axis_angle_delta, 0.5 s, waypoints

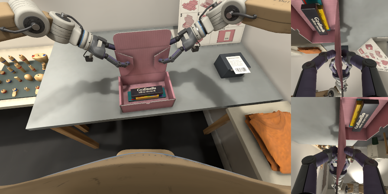R 505 -63 176, -10 76 -64, -99 -13 0, 11, tips 0 -11 144, 0 17 145. L 485 78 176, 10 -76 -64, 99 13 0, 9, tips 0 11 145, 0 -15 145. Base. Head 0 60. Camera 89 1 565, 50 0 -87, 0 -100 0

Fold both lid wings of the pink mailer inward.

right position: -0.6 -3.2 0.2; gripper: 2.0; thumb: 0.0 -0.5 0.1; index: 0.0 0.6 0.1
left position: -1.5 2.8 0.2; gripper: 1.8; thumb: 0.0 0.5 0.0; index: 0.0 -0.5 0.0
base: 0.0 0.0 0.0
head: 0.0 -0.1
